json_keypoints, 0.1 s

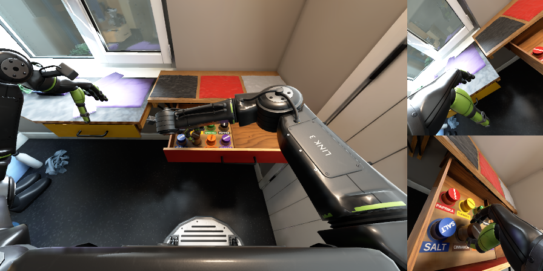R 493 39 76, 1 -23 -97, 92 -37 10, 33, tips 16 21 124, 24 68 125, 6 69 126, -10 43 56, -22 42 50. L 480 383 238, 0 0 -100, -100 0 0, 96, tips 15 12 123, 21 -106 124, 4 -106 125, -13 -107 122, -28 -104 102. Base. Head 0 50. Camera 99 3 545, 64 0 -77, 0 -100 0
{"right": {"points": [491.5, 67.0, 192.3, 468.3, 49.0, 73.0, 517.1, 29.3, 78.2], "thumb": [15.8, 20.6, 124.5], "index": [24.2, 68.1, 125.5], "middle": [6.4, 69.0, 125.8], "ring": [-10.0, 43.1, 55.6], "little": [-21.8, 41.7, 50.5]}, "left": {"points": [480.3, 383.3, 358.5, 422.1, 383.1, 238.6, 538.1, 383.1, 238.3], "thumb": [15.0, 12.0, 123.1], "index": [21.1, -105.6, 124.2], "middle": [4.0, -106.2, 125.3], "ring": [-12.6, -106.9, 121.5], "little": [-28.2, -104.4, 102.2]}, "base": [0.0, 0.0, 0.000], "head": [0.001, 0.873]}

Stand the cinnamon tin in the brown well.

{"right": {"points": [492.3, 65.3, 191.7, 475.9, 44.6, 73.1, 511.0, 30.4, 76.8], "thumb": [16.9, 38.0, 120.6], "index": [22.9, 59.4, 123.4], "middle": [6.2, 60.1, 123.1], "ring": [-10.1, 43.3, 55.4], "little": [-21.1, 40.8, 51.0]}, "left": {"points": [480.3, 383.2, 358.7, 422.2, 383.1, 238.8, 538.2, 383.1, 238.7]}, "head": [0.004, 0.872]}
